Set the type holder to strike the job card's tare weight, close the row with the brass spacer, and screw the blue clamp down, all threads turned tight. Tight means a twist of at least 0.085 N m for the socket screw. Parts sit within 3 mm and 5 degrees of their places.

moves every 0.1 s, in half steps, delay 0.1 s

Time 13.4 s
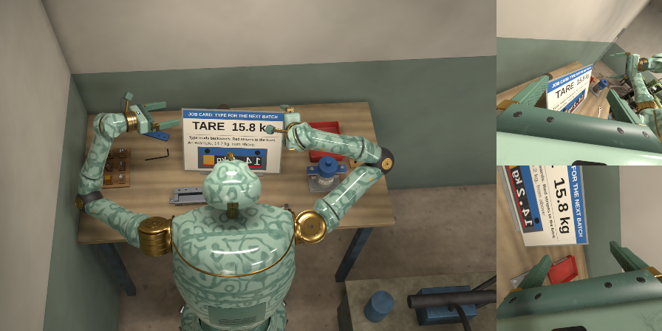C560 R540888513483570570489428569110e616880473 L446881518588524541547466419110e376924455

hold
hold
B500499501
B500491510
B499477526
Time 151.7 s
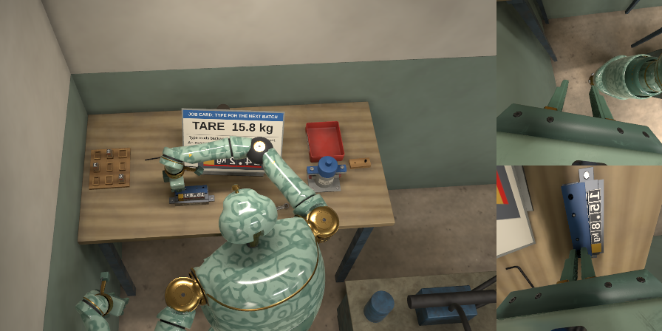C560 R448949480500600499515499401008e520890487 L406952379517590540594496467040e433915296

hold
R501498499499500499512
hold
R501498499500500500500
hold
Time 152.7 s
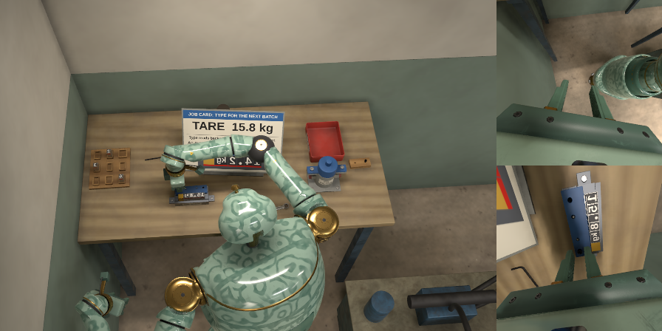C560 R450943481498600500516500401020e523886488 L406952380517590540594496467040e432915296

R576442525507480516500
R589448532509476520500
R592450535511474520500
R592448532514476520500
R592450532514476520500
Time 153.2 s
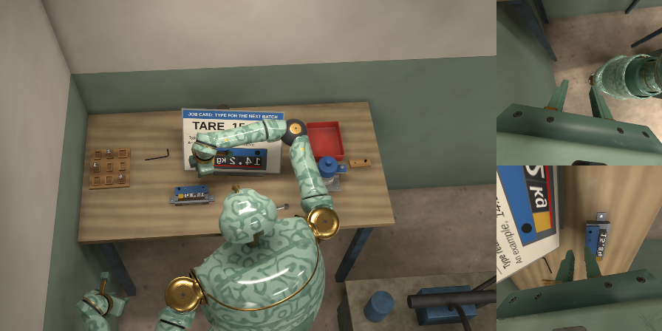C560 R470930489482598507533513407020e547880498 L406952380517590540594496467040e433915296

R592452535514474520500
R596458536516474518500
R598464535517476520500
R599470536520476520500
R601472538521476518500
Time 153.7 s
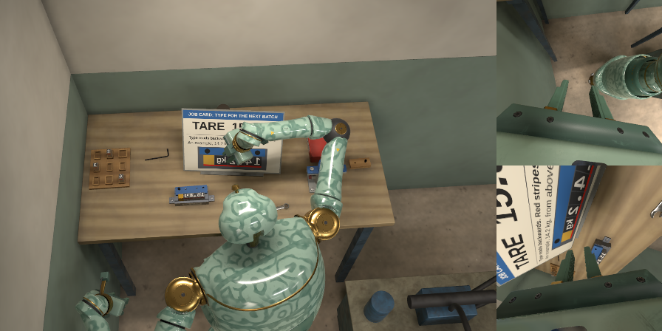C560 R495919498461591515549534419020e583880500 L406952379517590540594496467040e433915296

R602472536523476517500
R601474535521476515500
R602476534521478515500
R602478534521478513500
R603478532524478510500
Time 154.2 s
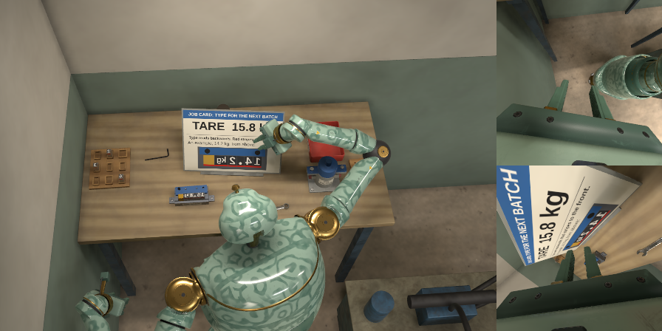C560 R522912508443580522557557440020e617891486 L406952379517590540594496467040e433915296

R603480532524480507500
R605486528523480506500
R606490526521480501500
R608494525520480497500
R609500524518480493500e529526448
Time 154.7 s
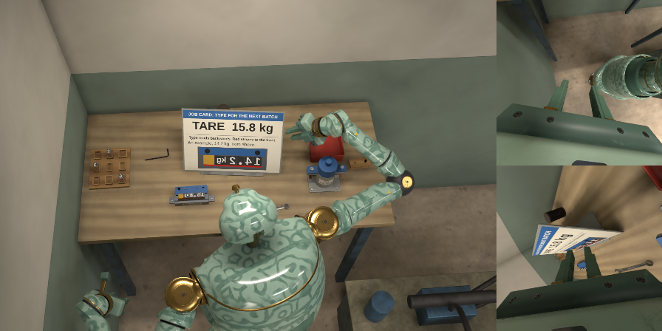C560 R549908515435571526563570465020e637900464 L406952379517590540594496467040e433915296

R610506519516480487500e518522456
R612512515513480482500e513514467
R613520511510482476500
R610530505506482469500
R610542502501480465500
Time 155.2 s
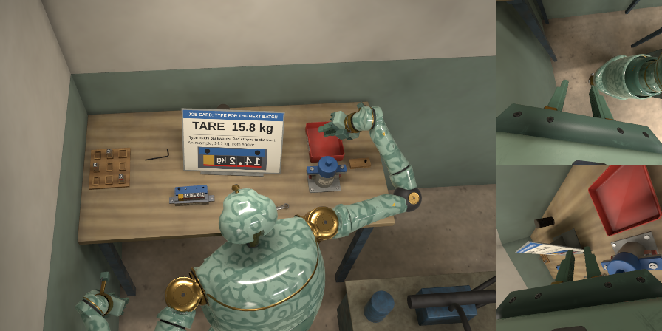C560 R579911520441577524576563486020e642904452 L406952379517590540594496467040e432915296

R605556500497480460500
R600568495494482458500
R595576493491482455500e503488492
R593578491490482453500
R590582488486484452500
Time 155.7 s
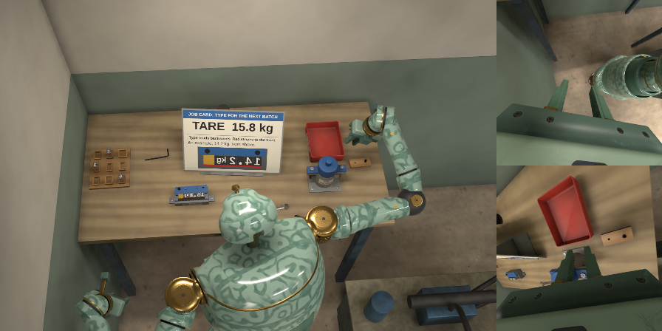C560 R609930519472595511596528501020e644900447 L406952379517590540594496467040e433915296

R586584487484484453500
R568576488487488462500
R545564491491492475500
R521542496494496486500
R507520499499498493500
